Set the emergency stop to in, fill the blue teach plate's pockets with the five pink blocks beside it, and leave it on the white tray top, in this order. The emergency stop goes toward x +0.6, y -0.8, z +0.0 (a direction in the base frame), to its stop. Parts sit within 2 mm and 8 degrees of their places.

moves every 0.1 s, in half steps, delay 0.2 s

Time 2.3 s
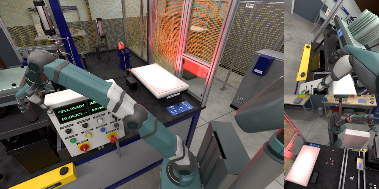C535 R388592360500600501401500515096t515488623i521606624m504606625e488591347

hold
R501496496501498502500
R504492488504494505500
R509494478506490513500
R514498466510484518500
R525510462514480523500
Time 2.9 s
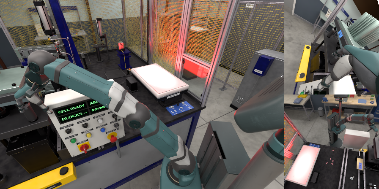C535 R388591358497600502401497513096t515488623i521606624m504606625e491589346

R534524463517480524500
R551540470518482521500
R562554479518482517500
R556554485517486511500
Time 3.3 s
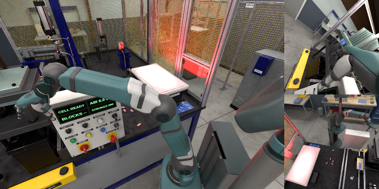C535 R393594351480597511402480498096t515488623i521606624m504606625e512577342

R540542488511490507500
R523526492507494502500
hold
hold
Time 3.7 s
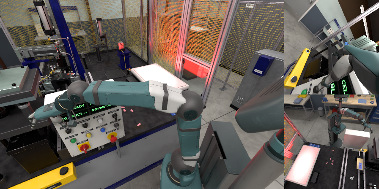C535 R403604349471594519405473486096t515488623i521606624m504606625e533572339

hold
R499494498
R500480500e500482500
R500466500e500464500
